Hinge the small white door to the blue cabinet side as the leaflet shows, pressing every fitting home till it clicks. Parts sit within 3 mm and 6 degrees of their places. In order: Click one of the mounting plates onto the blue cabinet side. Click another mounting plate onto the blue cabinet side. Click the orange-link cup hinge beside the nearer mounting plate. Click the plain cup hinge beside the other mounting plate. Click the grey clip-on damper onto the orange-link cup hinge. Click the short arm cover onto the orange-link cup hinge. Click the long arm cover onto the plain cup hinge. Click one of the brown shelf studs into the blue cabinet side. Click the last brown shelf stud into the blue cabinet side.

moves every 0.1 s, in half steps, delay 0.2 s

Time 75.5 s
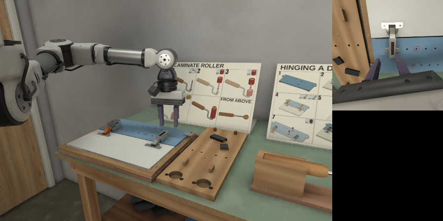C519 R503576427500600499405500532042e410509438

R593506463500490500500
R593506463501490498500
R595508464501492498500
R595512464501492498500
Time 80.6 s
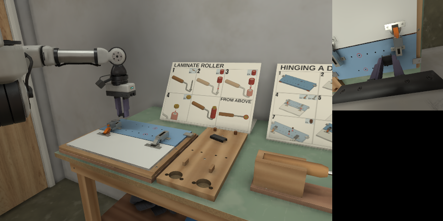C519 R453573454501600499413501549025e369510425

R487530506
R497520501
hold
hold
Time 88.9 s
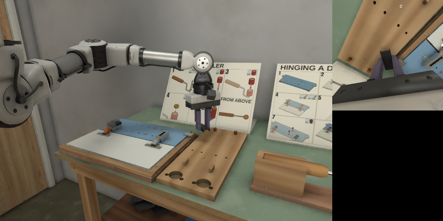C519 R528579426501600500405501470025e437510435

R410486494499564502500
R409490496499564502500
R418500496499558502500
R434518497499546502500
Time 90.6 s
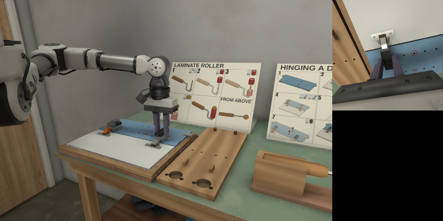C519 R494581425500600499414501550025e404512438

R500512500
R500512500
R500516500
R500522500
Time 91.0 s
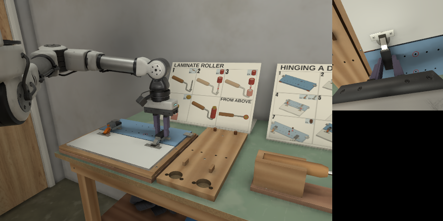C519 R494583425501600499414501550025e404513438

R502502501500500500500
R499500502
R499502502500500500500
hold
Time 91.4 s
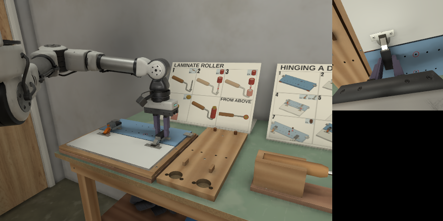C519 R494583425501600499414501550025e404513438

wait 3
R499500502
R499498502
hold
hold
R499498502500500500510
R499498502500500500507
hold
hold
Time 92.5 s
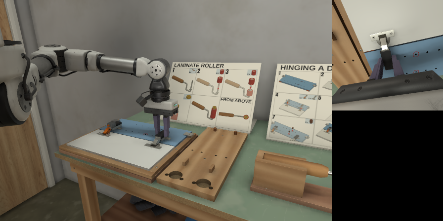C519 R494583425501600499414501550025e404513438

hold
hold
R501492498
R503478499
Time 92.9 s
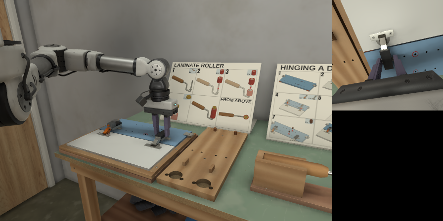C519 R494583425501600499414501550032e404513438

R517468506
R541468518
R567478529
R586494536
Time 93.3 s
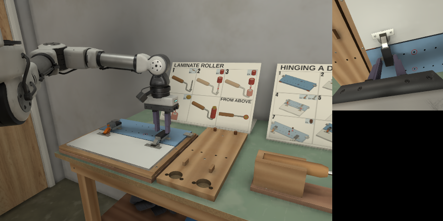C519 R495579425501600499414501550032e405512438

R594506539
R595510540
R594512541
R594512541
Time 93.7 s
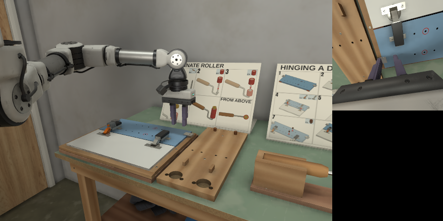C519 R512576432500600499414501550032e422512438

R594516541
R594520541
R582530534503502499500
R558542524
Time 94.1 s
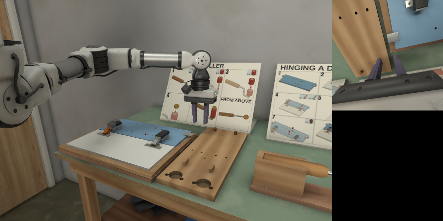C519 R533579441500600498414501550032e442516435

R533546515
R514538508
R503524502
hold
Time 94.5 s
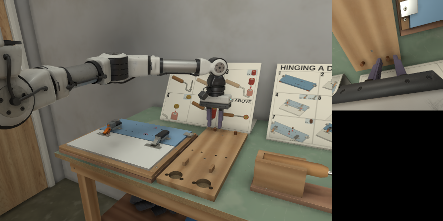C519 R546587446500600499414500551032e457522429

hold
hold
R500500500500500500468
hold
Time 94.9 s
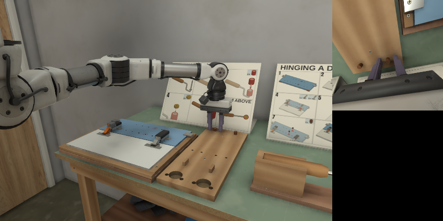C519 R546590446500600499414501551032e457523429

hold
hold
hold
hold
R499492502
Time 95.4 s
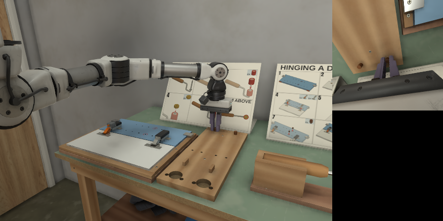C519 R546590446500600499414501551011e457523429

R499476502
R487462502
R468452502
R446456504
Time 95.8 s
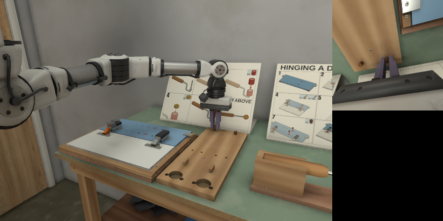C519 R546587447500600499414501551011e457522429

R425470508
R413484508
R409490507
R409494507
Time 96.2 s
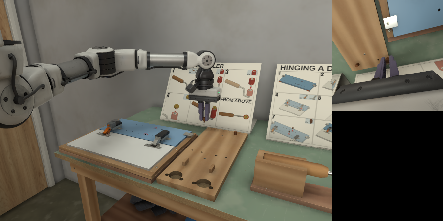C519 R533579448501600500414501551011e445517434

R409494507
R409494507
R409494507
R409498507
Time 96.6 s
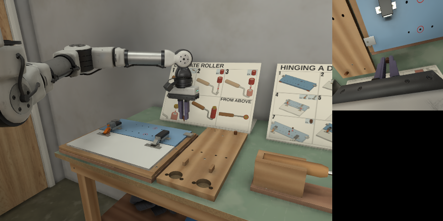C519 R513577450501600500414501551011e425514438

R408502509
R418510508
R436524505
R460532504
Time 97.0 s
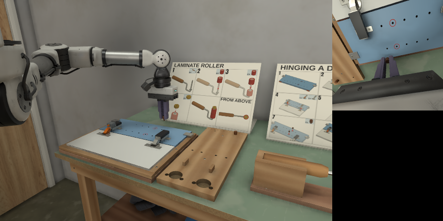C519 R493577452501600500414501551011e406512438

R483530501
R496520500
hold
hold
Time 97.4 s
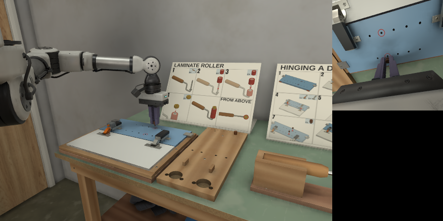C519 R486583452501600499414501551011e397515437

hold
R500502500
hold
R500504500
R500508500
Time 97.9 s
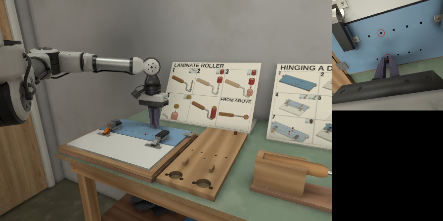C519 R486583452501600499414501551011e397515437

R500512500
R500512500
R500512500
R500512500
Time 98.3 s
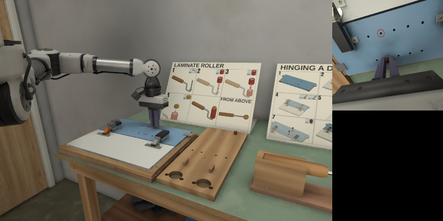C519 R486585452501600499414501551011e397516437

R500512500
R500516500
R498522499
R498526499
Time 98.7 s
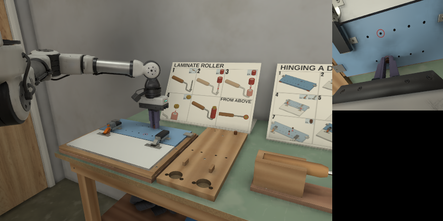C519 R486586452501600500414501551011e397517437

R500502500
hold
hold
hold
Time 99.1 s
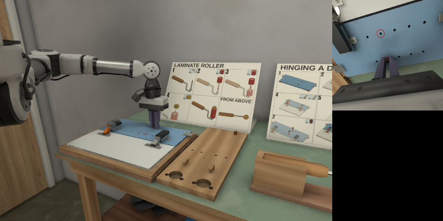C519 R486587452501600499414501551011e397517437

hold
hold
R500500500
R500498500
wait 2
R500498500500500500520
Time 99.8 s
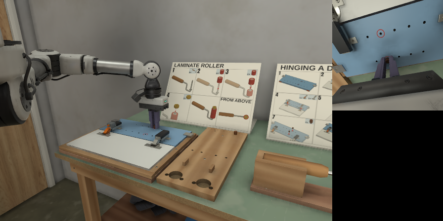C519 R486587452501600499414501551011e397517437

hold
hold
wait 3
R500492500
R500478500
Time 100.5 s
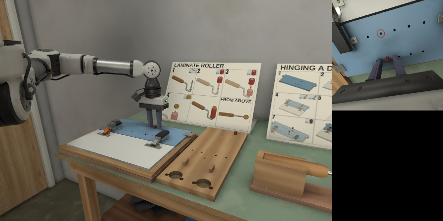C519 R486586452501600499414501551031e397517437

R514466497
R539460491
R567468487
R588484483
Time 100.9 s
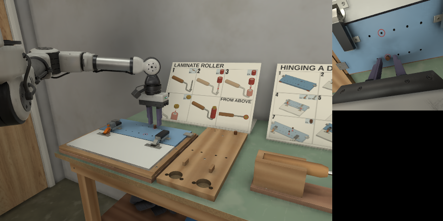C519 R487582452501600499414501551031e398515437

R599498481
R604504479
R604504479
R601504480
